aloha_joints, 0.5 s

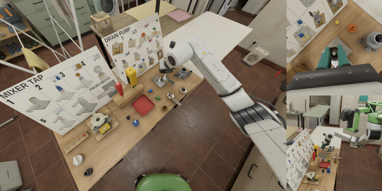R joints 41 52 -70 92 -145 80 30, 930 67 115, 51 6 -86, 11 -99 0, 23. Torso joints 552. Base. Head 0 63. Camera 505 195 573, 45 0 -89, 0 -100 0
[0.723, 0.902, -1.224, 1.602, -2.533, 1.397, 0.522, 0.24, 0.552, 0.000, 0.000, 0.000, -0.002, 1.100]

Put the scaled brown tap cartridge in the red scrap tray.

[0.715, 0.904, -1.199, 1.617, -2.532, 1.425, 0.517, 0.00, 0.553, 0.000, 0.000, 0.000, 0.000, 1.098]
